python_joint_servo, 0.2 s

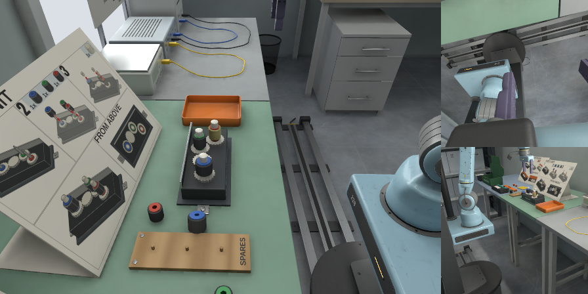R joints 24 4 -6 98 -27 93 -58, 401 -197 274, 0 0 -100, 0 -100 0, 72. Torso joints 385. Camera 499 474 491, 3 -77 -64, -100 -3 -1
arm.servo_j([0.421, 0.076, -0.111, 1.711, -0.475, 1.618, -1.016])
arm.gripper.move(0.072)
torso.move(0.385)

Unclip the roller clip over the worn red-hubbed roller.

arm.servo_j([0.402, 0.090, -0.098, 1.725, -0.460, 1.582, -0.971])
arm.gripper.move(0.032)
